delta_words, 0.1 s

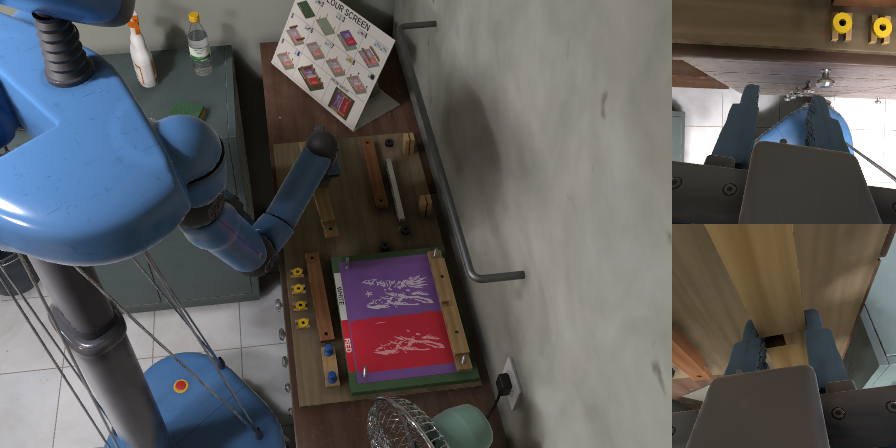R -51 1441 1321, -7 94 34, -97 0 -22, 34. L -218 1441 1153, 57 82 0, 0 1 -100, 40. Base. Camera 1547, 0 77 63, 100 0 0

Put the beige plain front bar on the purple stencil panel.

R right 14 up 1 near 52 tipaway 0 close 10 L near 1 tipaway 0 B500500500
